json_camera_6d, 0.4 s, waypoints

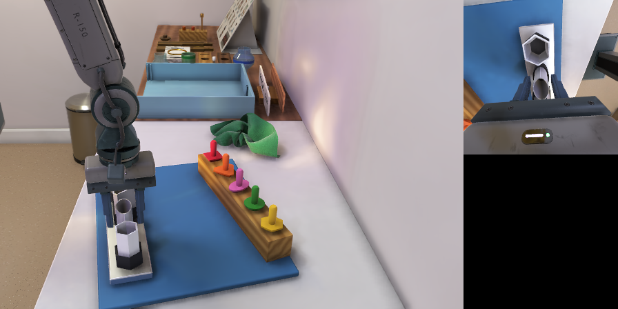R -191 113 776, -4 87 49, -96 10 -26, 42. Base. Camera 552, 3 -88 -48
{"arm": {"position": [-0.191, 0.113, 0.776], "rotation": [0.273, 0.478, -0.835, -0.961, 0.095, -0.259], "gripper": 0.042}, "base": [0.000, 0.000, 0.000]}

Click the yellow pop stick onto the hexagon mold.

{"arm": {"position": [-0.188, 0.078, 0.758], "rotation": [0.248, 0.481, -0.841, -0.968, 0.083, -0.238], "gripper": 0.042}, "base": [0.000, 0.000, 0.000]}
